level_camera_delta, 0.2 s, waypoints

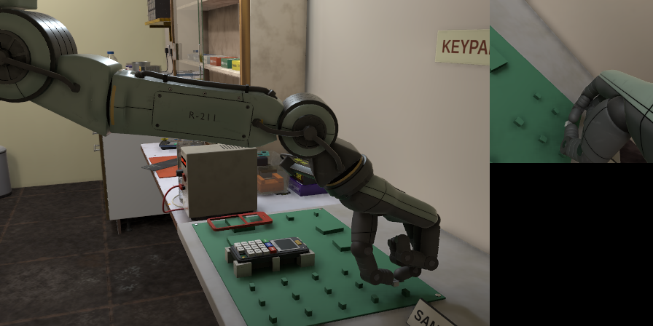R 205 328 579, 9 98 -18, 96 -3 29, 0, tips 22 44 129, 25 67 131, 8 53 82, -13 50 72. Base. Camera 342, 0 26 97, 100 1 0

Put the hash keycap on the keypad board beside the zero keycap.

R496495502500509500500t500502499i500498499m500500500r500500500 B500500500
